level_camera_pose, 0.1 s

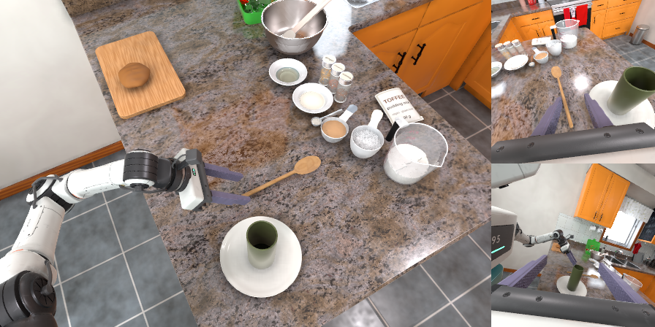R 19 541 -41, -28 7 96, 94 -16 29, 128. L -35 722 378, 70 69 19, 27 -1 -96, 56. Camera 834, -3 85 53, 100 3 0
R505635240472507596594484529128 L491680345570569519527499404056

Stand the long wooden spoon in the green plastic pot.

L497687353565570528540499409040
